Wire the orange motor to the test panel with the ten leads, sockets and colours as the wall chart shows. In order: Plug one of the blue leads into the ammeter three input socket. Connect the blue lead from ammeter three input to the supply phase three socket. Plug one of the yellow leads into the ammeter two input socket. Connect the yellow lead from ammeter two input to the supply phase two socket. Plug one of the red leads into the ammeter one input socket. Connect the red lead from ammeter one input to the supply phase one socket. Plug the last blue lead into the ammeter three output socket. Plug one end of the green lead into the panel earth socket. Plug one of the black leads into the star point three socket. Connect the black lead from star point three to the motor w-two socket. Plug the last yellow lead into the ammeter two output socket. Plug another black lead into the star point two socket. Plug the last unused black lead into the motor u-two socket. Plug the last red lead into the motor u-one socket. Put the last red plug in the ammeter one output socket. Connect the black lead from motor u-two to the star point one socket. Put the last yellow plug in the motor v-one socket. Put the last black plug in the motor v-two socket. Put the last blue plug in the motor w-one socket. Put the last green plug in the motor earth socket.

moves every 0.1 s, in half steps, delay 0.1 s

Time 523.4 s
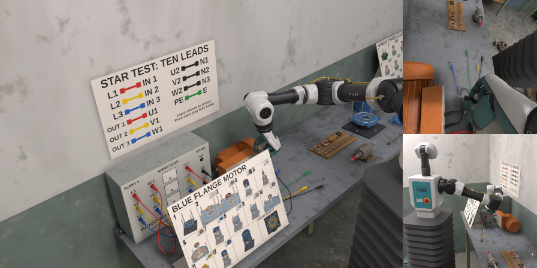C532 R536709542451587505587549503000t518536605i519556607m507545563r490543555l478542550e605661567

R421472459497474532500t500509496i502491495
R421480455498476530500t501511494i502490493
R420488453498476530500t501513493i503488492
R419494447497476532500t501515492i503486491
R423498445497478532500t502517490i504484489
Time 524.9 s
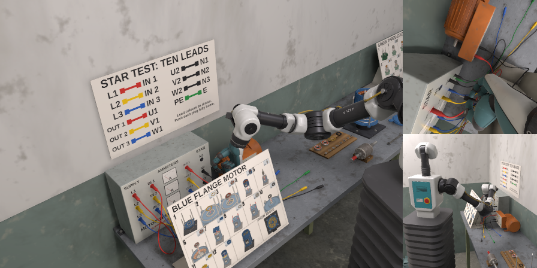C532 R492704516417548473540586531000t518537606i519556608m507546562r490543555l478542550e591682544

hold
hold
hold
hold
R504496499
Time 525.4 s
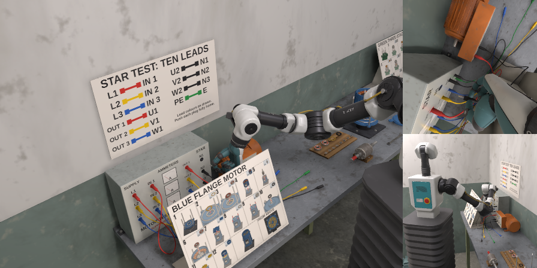C532 R492704516417548473540586531000t518536606i520556607m507546562r490543555l478542550e591682544

hold
hold
Rm500499501
hold
hold
hold
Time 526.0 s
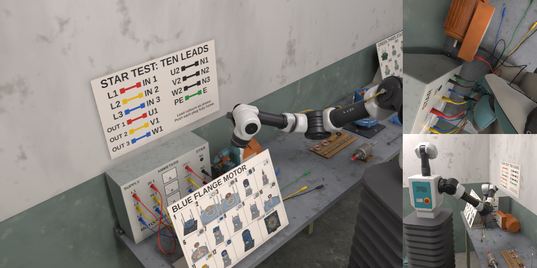C532 R492704516417548473540586531000t518536606i520556607m507545563r490543555l478542550e591682544

hold
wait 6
R490494510496502497500
R479494522495504493500
R474494525496506491500
R480494520495504493500
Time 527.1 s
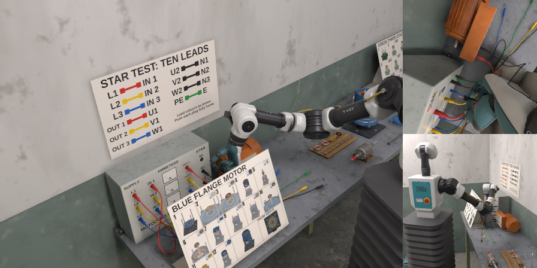C532 R490703518418550473542586529000t518536606i520556607m507545563r490543555l478542550e589681544

R484494517497504495500
R489494514499504496500
R494494509498502498500
R497494504
hold
